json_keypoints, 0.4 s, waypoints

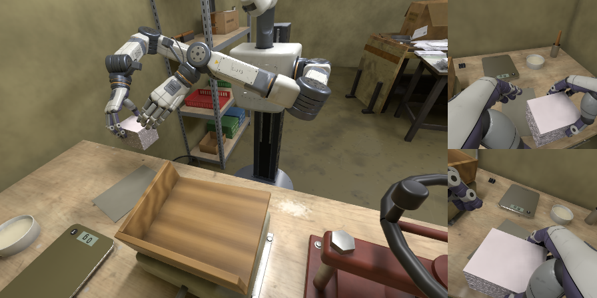R 588 -302 166, 0 34 -94, 100 0 0, 72, tips 14 4 124, 21 91 126, 4 92 125, -13 92 121, -28 88 109. L 562 -200 232, 0 -64 -77, -100 0 0, 96, tips 15 12 123, 21 -106 124, 4 -106 125, -13 -107 122, -28 -104 102. Base. Camera 983 277 519, -69 -39 -61, -43 90 -8
{"right": {"points": [588.2, -343.5, 279.1, 541.9, -302.1, 166.5, 634.1, -302.4, 166.3], "thumb": [14.4, 4.0, 124.2], "index": [20.7, 90.9, 125.6], "middle": [3.6, 91.5, 125.2], "ring": [-12.5, 91.7, 121.2], "little": [-27.6, 88.0, 108.8]}, "left": {"points": [562.3, -123.5, 324.0, 504.4, -200.3, 231.7, 620.4, -200.6, 232.0], "thumb": [15.1, 12.0, 123.1], "index": [21.1, -105.7, 124.2], "middle": [4.0, -106.2, 125.3], "ring": [-12.5, -106.9, 121.6], "little": [-28.1, -104.4, 102.2]}, "base": [0.0, 0.0, 0.000]}

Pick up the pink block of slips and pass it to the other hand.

{"right": {"points": [603.6, -340.7, 276.5, 565.0, -298.6, 164.1, 642.3, -299.4, 163.9], "thumb": [16.1, 38.1, 120.2], "index": [20.1, 72.6, 125.3], "middle": [4.0, 82.3, 124.3], "ring": [-11.9, 85.6, 121.3], "little": [-27.6, 88.1, 108.8]}, "left": {"points": [582.9, -124.8, 313.8, 525.0, -201.5, 221.5, 641.0, -201.8, 221.8]}, "base": [0.0, 0.3, 0.000]}
